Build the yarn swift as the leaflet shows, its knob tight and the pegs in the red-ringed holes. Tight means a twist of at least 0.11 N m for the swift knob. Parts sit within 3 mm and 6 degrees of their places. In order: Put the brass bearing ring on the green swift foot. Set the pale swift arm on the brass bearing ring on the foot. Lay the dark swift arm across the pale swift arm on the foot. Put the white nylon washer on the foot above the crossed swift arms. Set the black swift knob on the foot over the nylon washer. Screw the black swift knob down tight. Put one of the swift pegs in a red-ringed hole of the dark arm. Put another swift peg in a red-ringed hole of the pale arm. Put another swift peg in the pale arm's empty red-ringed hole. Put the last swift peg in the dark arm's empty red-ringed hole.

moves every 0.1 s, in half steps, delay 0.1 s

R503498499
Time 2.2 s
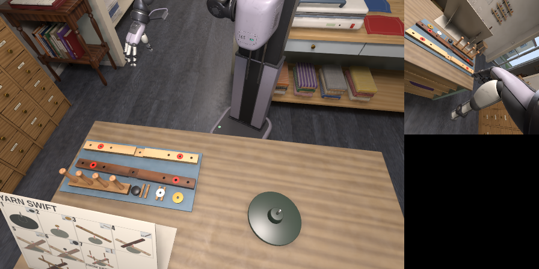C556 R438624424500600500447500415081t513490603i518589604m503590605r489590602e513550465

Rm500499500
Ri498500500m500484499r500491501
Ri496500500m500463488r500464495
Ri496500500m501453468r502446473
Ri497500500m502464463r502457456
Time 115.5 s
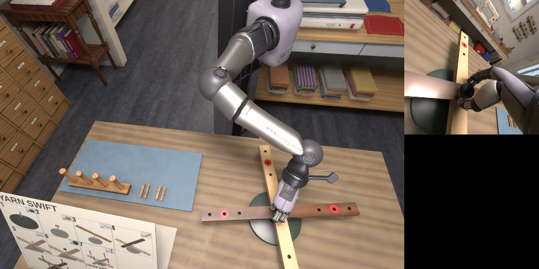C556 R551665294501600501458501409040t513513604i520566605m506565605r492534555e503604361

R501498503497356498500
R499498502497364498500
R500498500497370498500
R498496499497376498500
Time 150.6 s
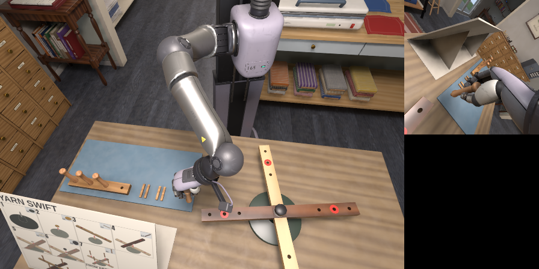C556 R487644299499600500400499501009t513527605i520549605m505547606r491534553e482584367

R623508467500490500500
R596524476
R562536487
R533536494
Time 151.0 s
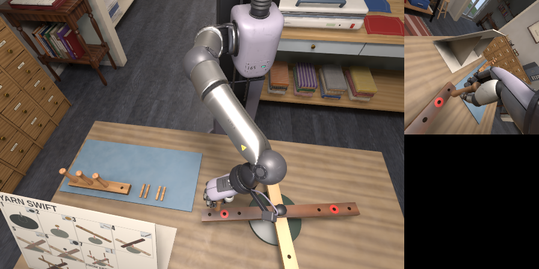C556 R506645293499600500400499496009t513527605i520549605m505547606r491534553e497588361

R513526499498498499500
hold
hold
hold
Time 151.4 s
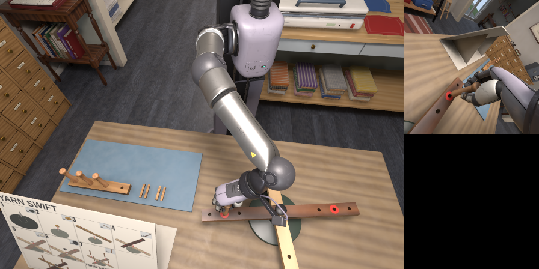C556 R510650292500600500400500495009t513527605i520549605m505547606r491534553e501591360

hold
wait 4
R501502503499500497500
R499508504499500494500
R498516506
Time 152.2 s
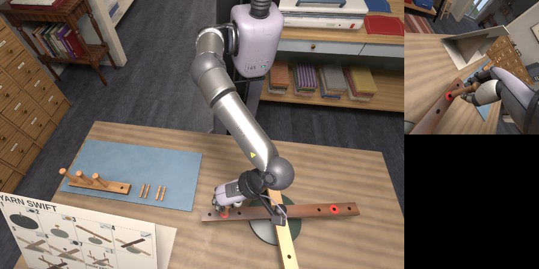C556 R510650292500600500400500495009t513527605i520549605m505547606r491534553e500591360

R498520506499500494500
R498522506
R499522504
R502522504
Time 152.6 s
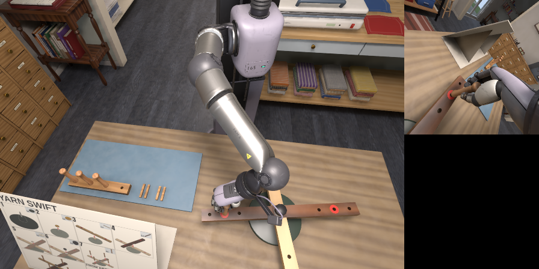C556 R510653292503600499400503495009t513527605i520549605m505547606r491534553e499591360

R503520502
R503514502
hold
hold
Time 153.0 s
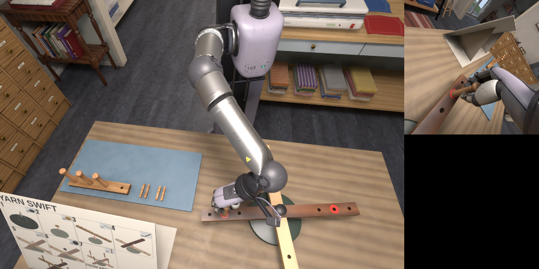C556 R510657292503600500400503495009t513527605i520549605m505547606r491534553e499593360

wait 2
Rt500501500i500499500m500499500
Rt500499500i500499500m500499500
Rt500499500i500502500m500502500
Rt500497500i500503500m500503500
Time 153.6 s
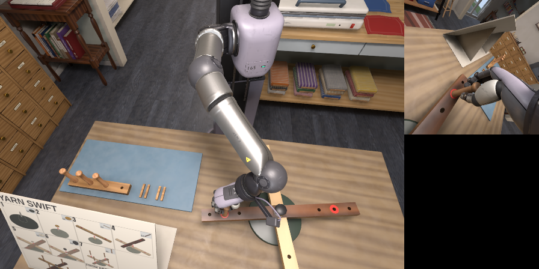C556 R510657292503600499400503495010t513526605i520549605m505547606r491534553e499593359

R501498503t500496500i500505500m500505500
Rt500493500i500508500m500511500r500500501
Rt500492499i500510500m500513499
Rr500500502
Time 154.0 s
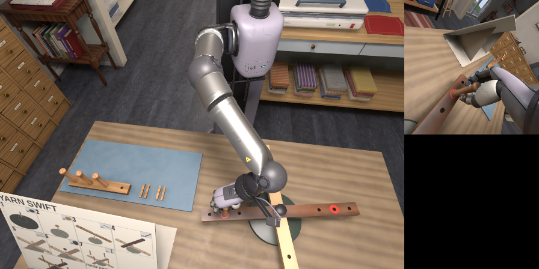C556 R510657292503600499400503495019t513522605i520554605m505553606r491534553e499593360

Rt500497500m500505500
Rm500501500
hold
hold
R502472501499500502500
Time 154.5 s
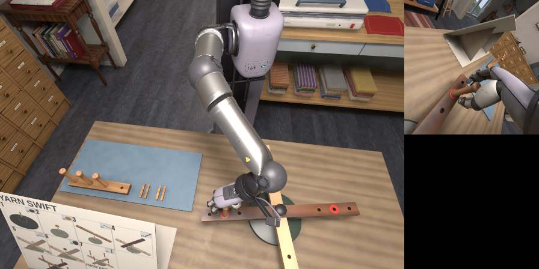C556 R510657292503600499400503495033t513516605i520562605m505562605r491534555e499593360

R501444503501500503500e498480506
R498406503499500504500e499464512
R487386508501502506500e494458515
R453398516
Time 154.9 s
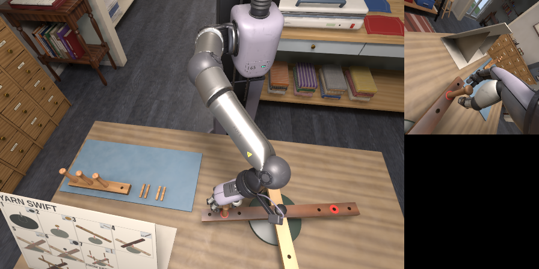C556 R509649292502600499400502495033t513516605i520562605m505562605r491534555e498590360

R413428528501506503500
R379464536501508503500
R361486541502508501500
R354498544502508501500e392484545
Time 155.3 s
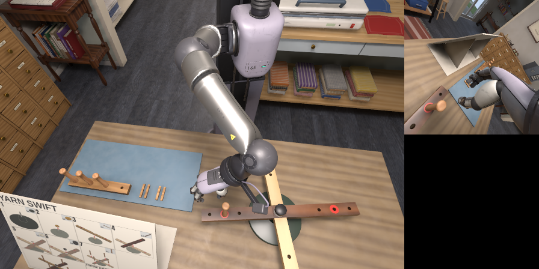C556 R497638296500600499400500498033t513516605i520562605m505562605r491534555e491583364

R354502544500508500500e393494548
R354502544500508500500e398502552
R354502544500510500500e405506554
R354502544500510500500e414510556
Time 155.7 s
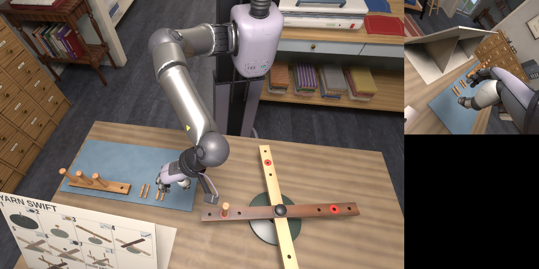C556 R474638302500600500400500502033t513516605i520562605m505562605r491534555e475581372

R354504544500510500500e420514554
R353504543500508500500e427516554
R353504543501508503500e433520553
R353504543501508503500e439524551
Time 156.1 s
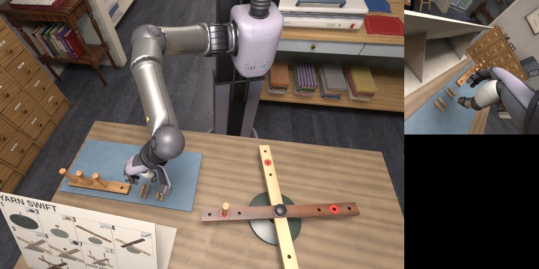C556 R452639308501600500400501507033t513516605i520562605m505562605r491534555e462583380

R354504544501508503500
R354504544500510500500
R354504544500510500500
R358512542500510500500
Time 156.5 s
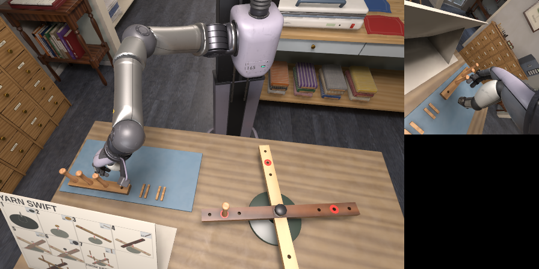C556 R429640314500600500401500511033t513516605i520562605m505562605r491534555e453586387

R367524540
R394544532499506502500
R427560523e482536505
R461562512e488534499
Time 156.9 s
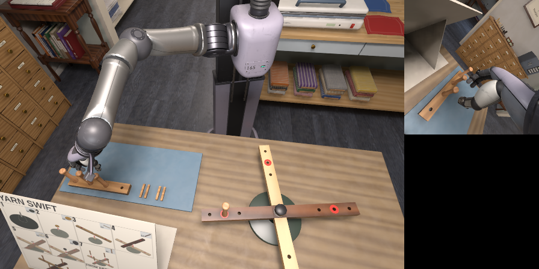C556 R410644320501600500401501515033t513516605i520562605m505562605r491534555e449590391

R484552506
R495534504
hold
hold
